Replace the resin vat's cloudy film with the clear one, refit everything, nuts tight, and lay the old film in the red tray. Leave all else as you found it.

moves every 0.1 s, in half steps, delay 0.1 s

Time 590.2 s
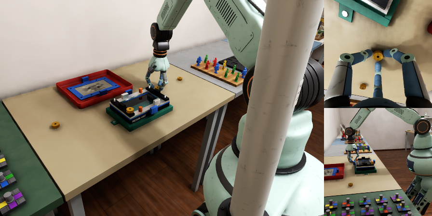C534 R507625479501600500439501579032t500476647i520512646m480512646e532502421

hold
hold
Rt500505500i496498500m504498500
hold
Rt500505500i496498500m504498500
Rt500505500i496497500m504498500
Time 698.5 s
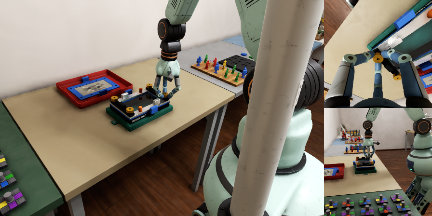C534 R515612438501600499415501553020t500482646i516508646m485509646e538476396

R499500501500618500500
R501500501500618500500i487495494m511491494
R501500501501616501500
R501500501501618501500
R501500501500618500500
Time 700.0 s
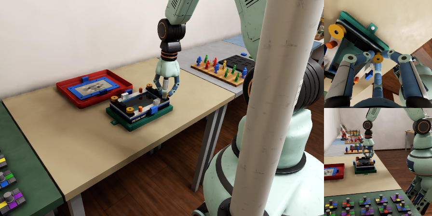C534 R515612438501600500573499432020t500482646i515508646m484509646e538476396

hold
hold
R500500500500498500500t500509496i490495495m508493495
R500498500500488500500t500503499i497498499m503498499
R500498500500448500500t500499500i501501500m499501500
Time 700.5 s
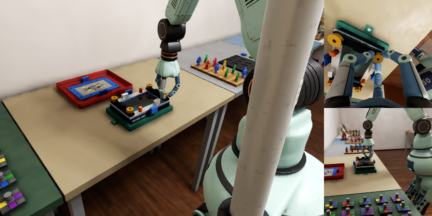C534 R515612438501600500566499425020t500482646i515509646m484509646e538476396

R500500500500406500500t500497500i503501500m498502500
R500500500500388500500t500497500i503501500m498502500
R500500500500382500500t500497500
R500500500500382500500
R500500500500384500500i501501500
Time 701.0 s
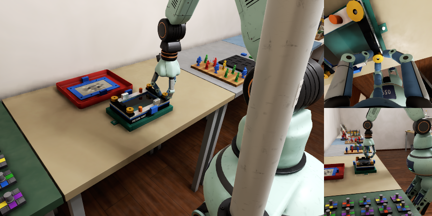C534 R515612438501600500600499498027t500478647i518511647m481511646e538476396

R500500500500384500500t500499500i501501500m499501500
R501500499500380500500i501501500
R501500499500380500500
R500500500499382499500
R499500501499382499500i502500500
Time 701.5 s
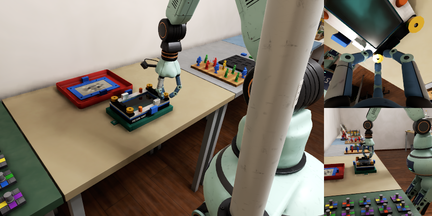C534 R515612438500600500535500594029t500477647i518512646m480511646e538476396

R499500501500382500500i503500501
R500500500500382500500
R500500500500384500500
R500500500500382500500
R500500500500382500500
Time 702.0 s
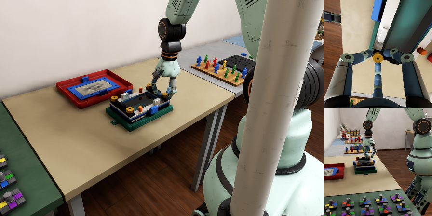C534 R515612438500600500440501580031t500477647i521512647m480512646e538476396

R500500500499382499500
R500500500499382499500
R500500500500382500500
R500500500500380500500
R500502500500384500500m499502501
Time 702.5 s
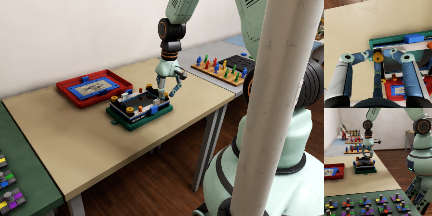C534 R515612438501600499405500468030t500477647i521512647m481510646e538476396

R499502501500384500500
R500500500500382500500
R500500500500384500500
R500500500500382500500
R500500500500390500500
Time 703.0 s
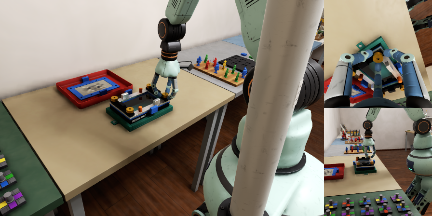C534 R515612438501600499476499403031t500477647i521512647m480512647e538476396

R500500500500434500500
R500500500500478500500
R500500500500496500500
hold
hold
